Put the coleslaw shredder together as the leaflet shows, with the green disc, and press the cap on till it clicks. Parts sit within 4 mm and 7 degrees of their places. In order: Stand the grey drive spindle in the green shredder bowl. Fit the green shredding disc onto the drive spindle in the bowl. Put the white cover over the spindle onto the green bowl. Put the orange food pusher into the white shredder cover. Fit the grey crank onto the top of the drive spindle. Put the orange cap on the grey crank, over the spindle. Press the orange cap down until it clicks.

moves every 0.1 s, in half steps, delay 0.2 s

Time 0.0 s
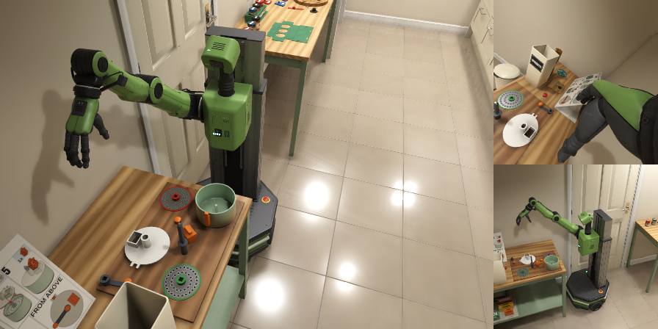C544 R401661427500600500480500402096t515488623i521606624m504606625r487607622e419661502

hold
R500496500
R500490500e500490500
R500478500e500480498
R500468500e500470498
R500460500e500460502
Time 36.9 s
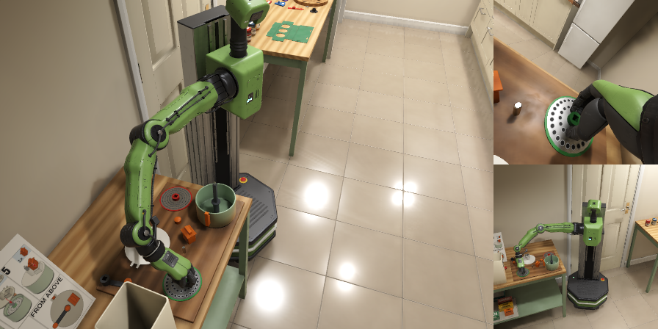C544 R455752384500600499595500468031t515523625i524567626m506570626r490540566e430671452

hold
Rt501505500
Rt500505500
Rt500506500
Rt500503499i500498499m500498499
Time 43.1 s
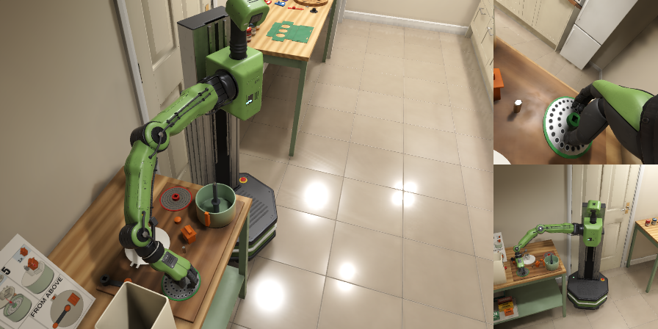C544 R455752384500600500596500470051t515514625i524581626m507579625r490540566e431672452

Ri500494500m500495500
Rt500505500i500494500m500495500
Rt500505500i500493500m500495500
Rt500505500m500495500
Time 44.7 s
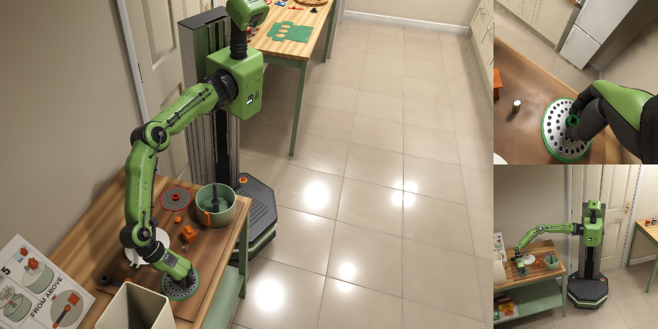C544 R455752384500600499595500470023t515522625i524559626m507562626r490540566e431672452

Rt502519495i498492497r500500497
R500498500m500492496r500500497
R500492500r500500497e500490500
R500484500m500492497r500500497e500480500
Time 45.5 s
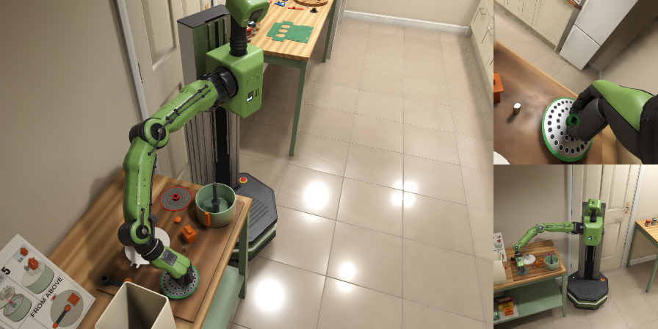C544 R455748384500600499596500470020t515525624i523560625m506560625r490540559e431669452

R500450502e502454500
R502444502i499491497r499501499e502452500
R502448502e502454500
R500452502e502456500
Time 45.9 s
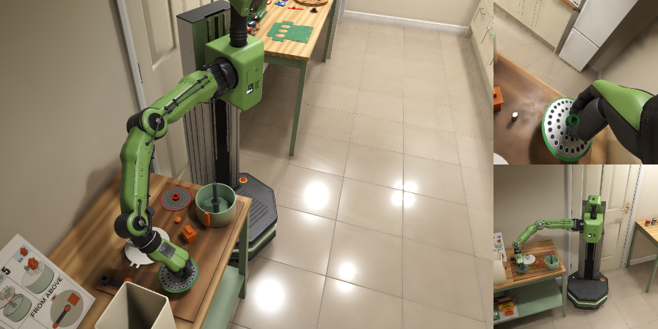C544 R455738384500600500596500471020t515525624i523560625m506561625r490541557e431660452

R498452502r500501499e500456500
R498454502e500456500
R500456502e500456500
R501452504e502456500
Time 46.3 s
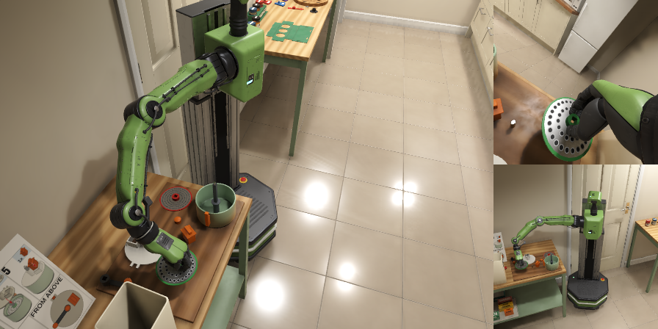C544 R455727384500600500596500471020t515525624i524560625m506561625r489542556e431650452

R500450502e502454500
R500452502e502454500
R500452502e502456500
R501456504e500456500
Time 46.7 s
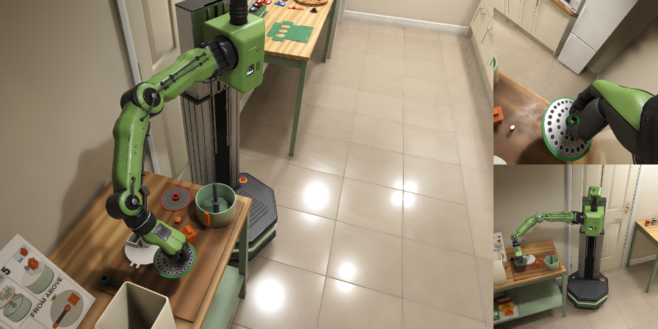C544 R455717384500600500596500471020t515525624i524560625m506561625r490543555e431640452

R500456502e500456500
R500454502e502456500
R500450502e502454500
R500450502e502454500
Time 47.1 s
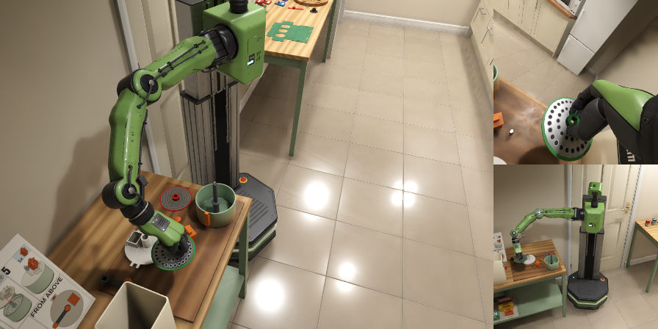C544 R455708384500600500596500471020t515525624i524560625m506561625r490543555e431630452

R500452502e502456500
R500452502e502454500
R501452504e502456500
R501454504e502456500
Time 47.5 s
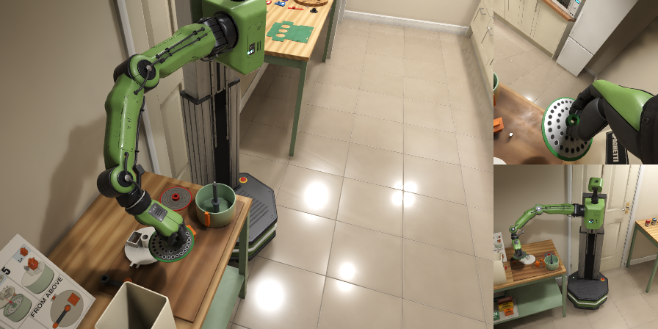C544 R455698384500600500596500471020t515525624i524560625m506561625r490543555e431620452

R500454502e500456500
R500452502e502456500
R500454502e502456500
R500454502e502456500
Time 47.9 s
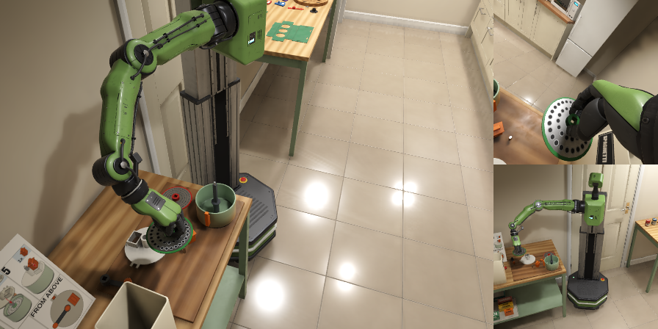C544 R455688384500600500596500471020t515525624i524560625m506561625r490543555e431610452

R500454502e500456500
R500452502e502454500
R500452502e502456500
R500452502e502456500
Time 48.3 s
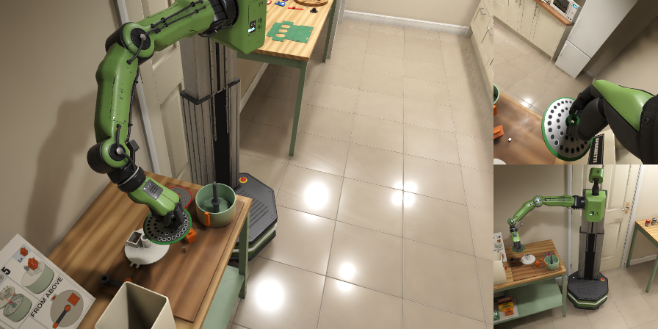C544 R455678384500600500596500471020t515525624i524560625m506561625r490543555e431600452

R500452502e502456500
R502456502e500456500
R502462502e500458500
R500468502e498462500
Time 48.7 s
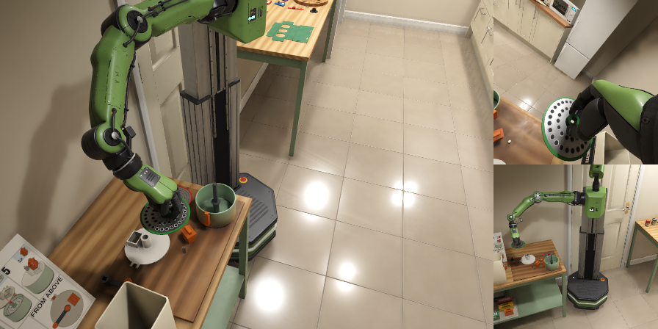C544 R455668384500600500596500471020t515525624i524560625m506561625r490543555e431590452

R500476502e500472500
R500484502e500482500
R500490500e500490500
hold
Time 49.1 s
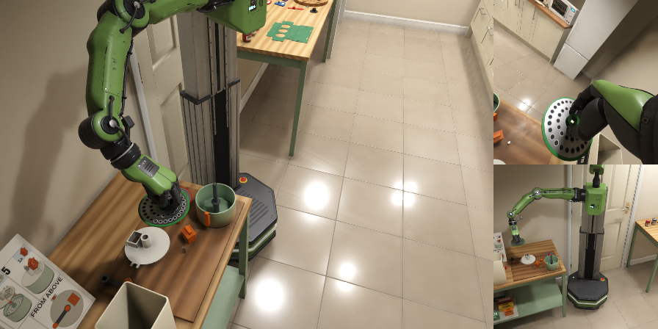C544 R455662384500600499596500470020t515525624i524560625m506561625r490543555e431582452

hold
hold
R515528524504498497500
R529558549505496495500
R536570561505496495500
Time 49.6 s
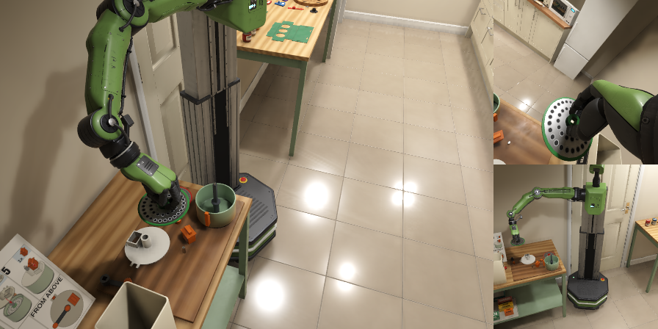C544 R455662384500600499596500470019t515525624i524560625m506561625r490543555e431581452

R536568563503498495500
R534566565502498498500
R535562569502498498500
R533560571500498498500
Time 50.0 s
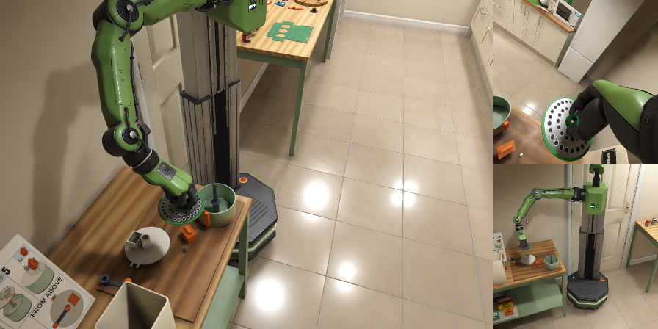C544 R463677397503600503596497473020t515525624i524560625m506561625r490543555e427584454

R532558575
R529556578498500500500
R527550580496500501500
R526546585496502501500
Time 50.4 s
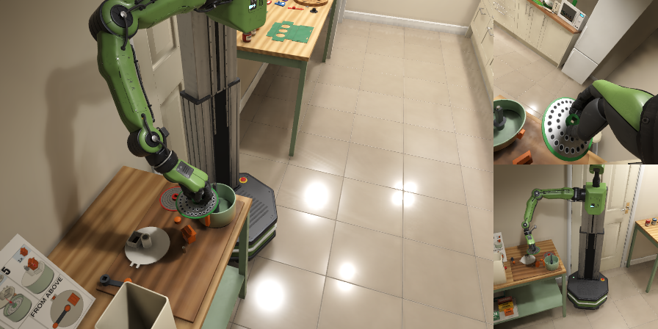C544 R470690413504600503596497474019t515525624i524560625m506561625r490543555e422588457

R523542589496502503500
R517538592496502503500
R515530593497504505500
R513520583497504505500
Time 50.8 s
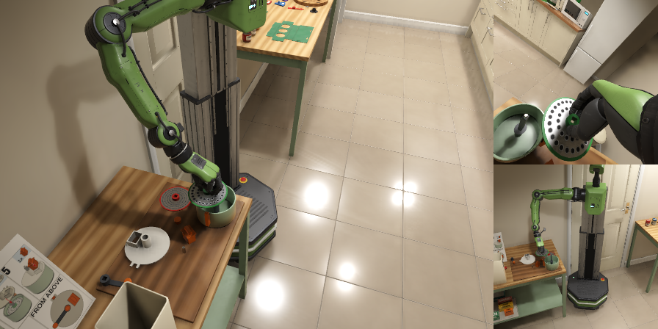C544 R475700432502600500596498473020t515525624i524560625m506561625r490543555e417594461

R508512568498504502500
R505508550498504502500
R502504534
R501502518
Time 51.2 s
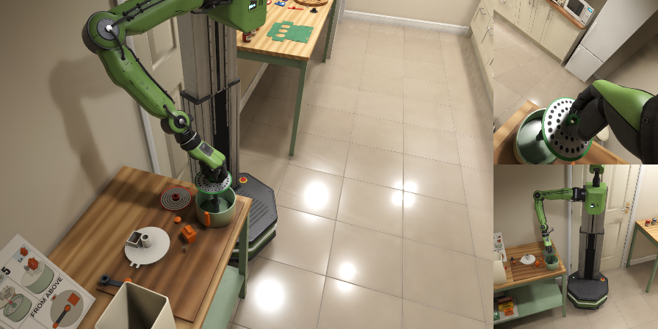C544 R477705448500600498595499470020t515525624i524560625m506561625r490543555e411599467

hold
R502500500
hold
hold
R502498500502500502500
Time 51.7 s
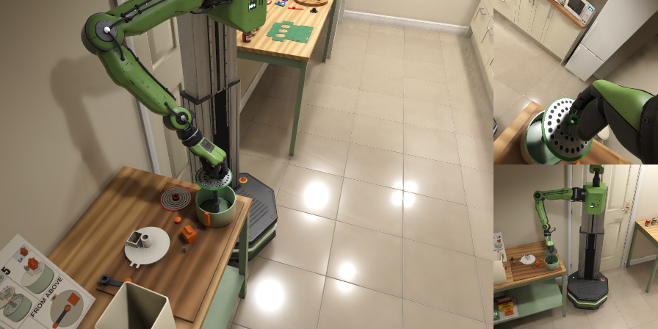C544 R477705451499600497595500469019t515525624i524560625m506561625r490543555e409601469

R504496499
Rt500517495m500491496
R502498502
hold
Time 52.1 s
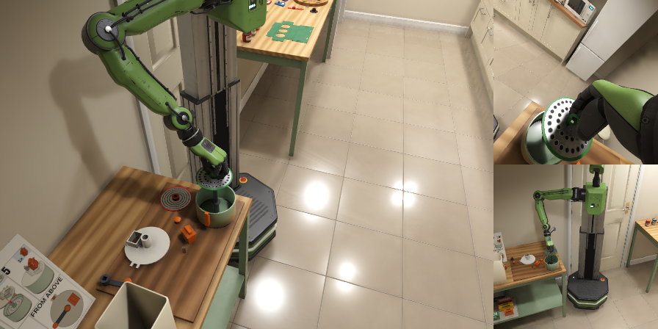C544 R478705451499600498595501469020t515525624i524560625m506561625r490543555e410600467

hold
hold
hold
R500504500
R500518500e502516498
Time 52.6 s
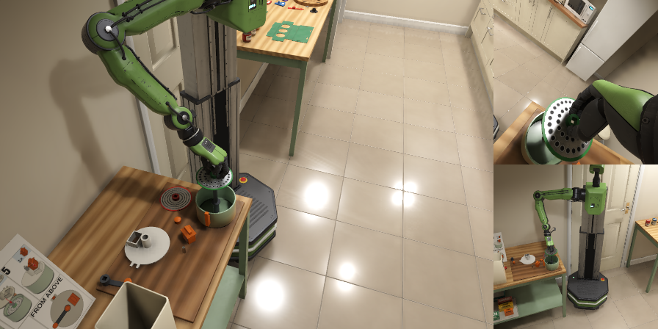C544 R478705451499600498595501469020t514525624i524559625m507561625r490543555e410599467

R500534500e502534498
R502544500e500542500
R502542500e502542498
R502530500t502518496i498492498m499491496e502530498
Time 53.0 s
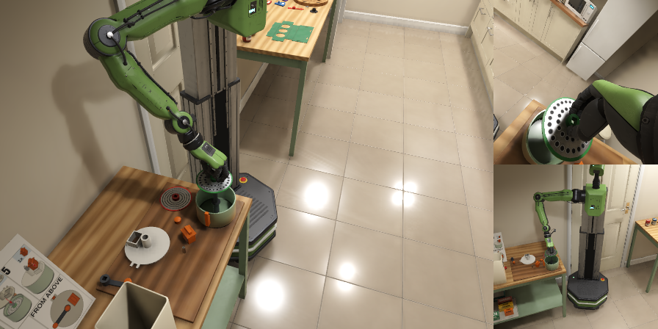C544 R478710451498600498595501469020t514525624i524559625m507561625r490543555e410603467

hold
hold
hold
hold
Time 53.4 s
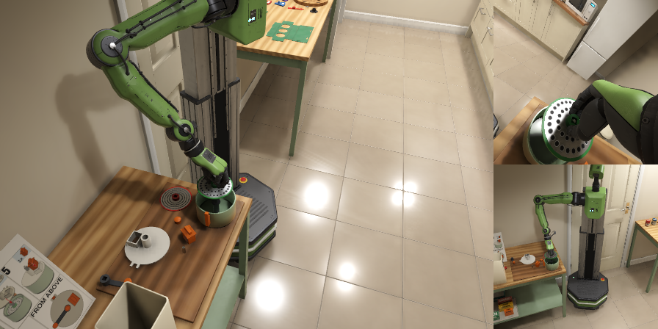C544 R478715451498600499595501469020t514525625i524560626m507561625r490543555e410610467

hold
R500506500
R500518500e502518500
R500532502e500532500
R502546502e495546505
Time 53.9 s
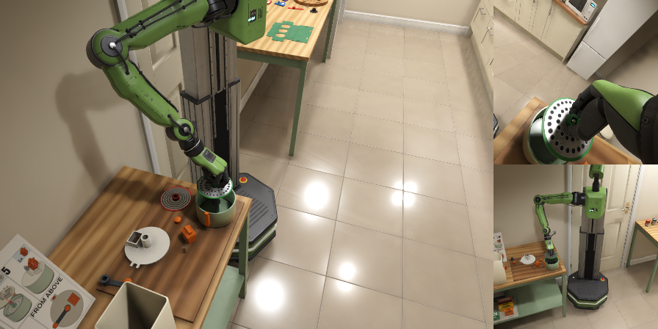C544 R478715451499600498595501469020t514525625i524560626m506561625r490543555e410610467

R502556500e492554510
R502554500e495550505
R504552499e498546502
R506550499e500544500
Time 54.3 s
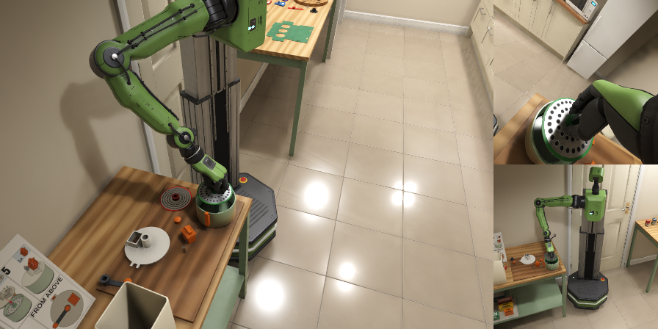C544 R477724451499600498595500469020t514525625i524560626m506561625r490543555e409619468

R506544499e505540495
R506532499e510528488
hold
hold
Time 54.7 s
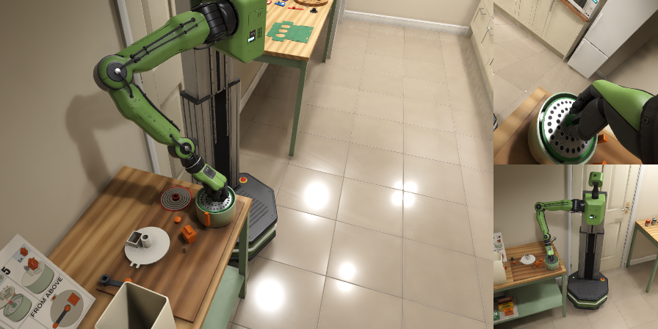C544 R477734451499600498595500469020t514525625i524560626m506561625r490543555e409629468

hold
hold
Rt502517495m499493497
Rt501508499i499496499m500496499
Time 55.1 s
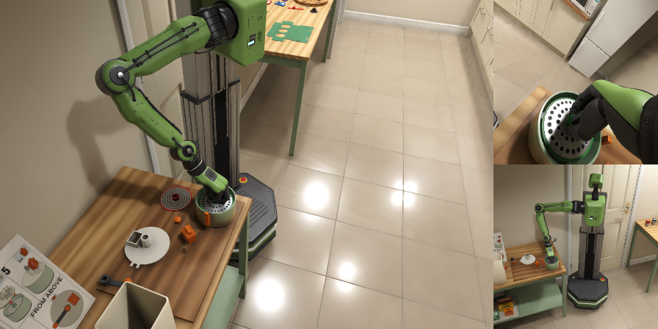C544 R478735451499600499595501469020t514525625i523559625m506560625r490543555e410630467

Rt500499500i500501500m501500500
Rt500498500i500502500m500502500
Rt500498500i500503500m500503500
Rt500497500i500505500m500504500
Rt500493500i500514500m500510500r500499503
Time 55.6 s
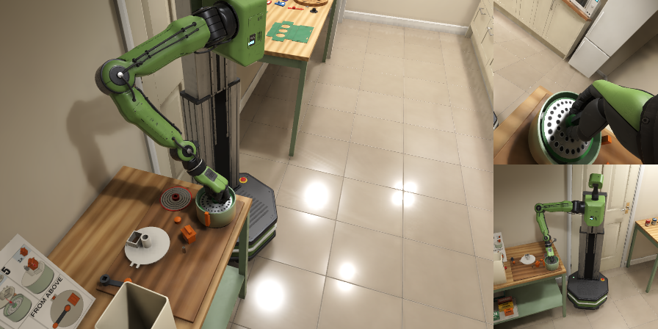C544 R478735451499600499595501469023t514523625i523560625m507561625r490543555e410630467

Rt501489500i500519500m500513500r500499505
Rt501489499i500519499r500499505
Rt501492499i500514499r500499506
Ri500507500m500503500r500499505
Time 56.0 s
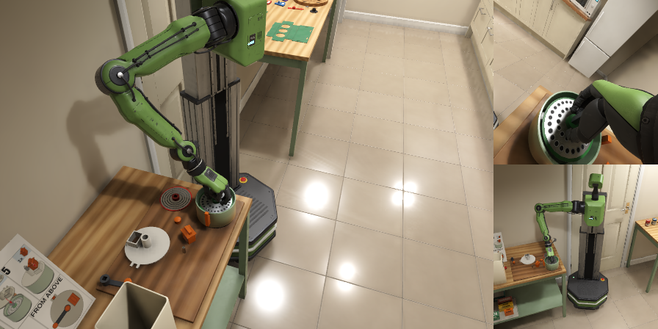C544 R478736451499600499595501469038t514517625i523571625m506571625r490542558e410630467

Rt500505500i501497501m500502500r500499505
Rt500507500
hold
Ri500495500
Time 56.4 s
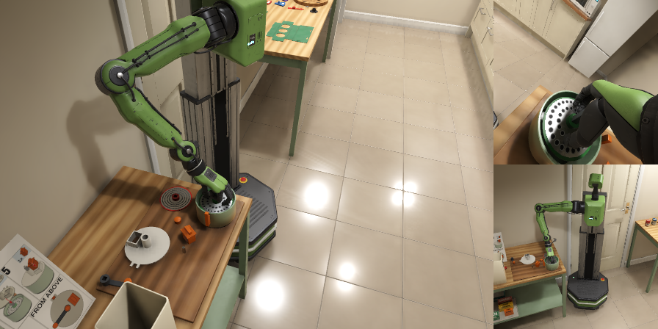C544 R478736451499600498595501469054t515510624i523584625m506576625r490541565e410631467

Rt500505500i499497500m500497500r500500499
Rt501511499i499494500m500494499r500500497
Rt501517497i499492499m500491498
R498498500i499492499m500494499r500500497
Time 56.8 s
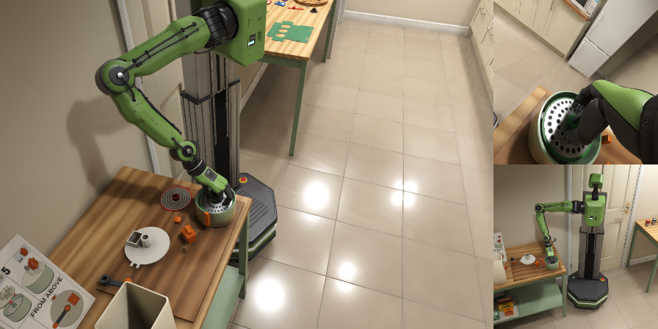C544 R478736451499600499595501469046t515517624i524579625m506576625r490540566e410631467

R500484500t500507499m500495499r500500497e500484500
R502466500t499490502i501504501m500508502r500500503e502466498
R502452500t499487502e505452495
R500514502t499488502e482512524
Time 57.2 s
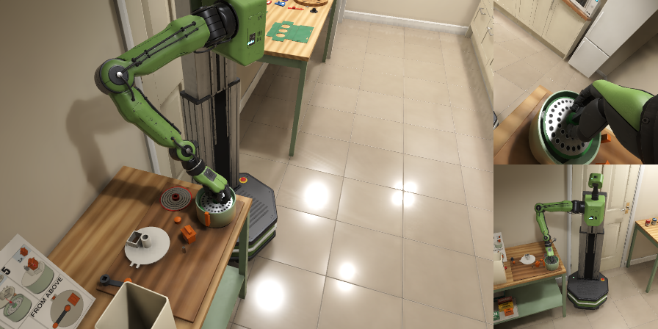C544 R478735451499600498595501469026t516528622i523571624m506568624r490540562e410629467

Rt500496500i500502500e495536505
hold
hold
hold
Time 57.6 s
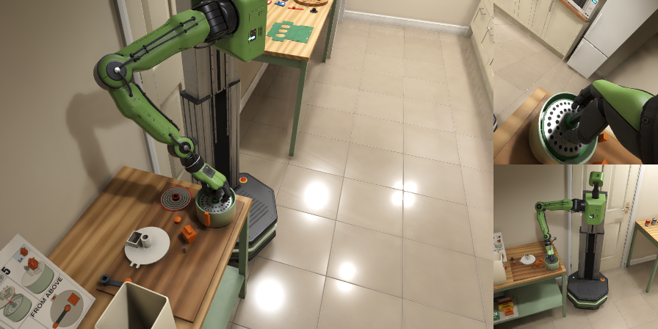C544 R477733452499600498595500469044t515516625i524576626m506576625r490540566e409629469

R500494502
R498486502e500486500
R498472500e500472500
R500458500e502458498
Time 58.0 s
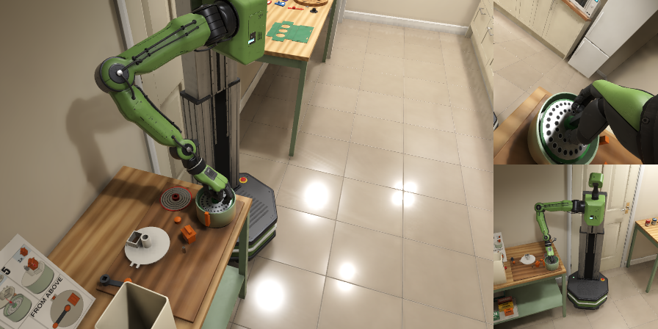C544 R478734451499600498595501469044t515517624i524576625m506576626r490540566e410629467

R500446500e507448493
R498442502e508446490
R496446503e505450495
R494448501e502454498
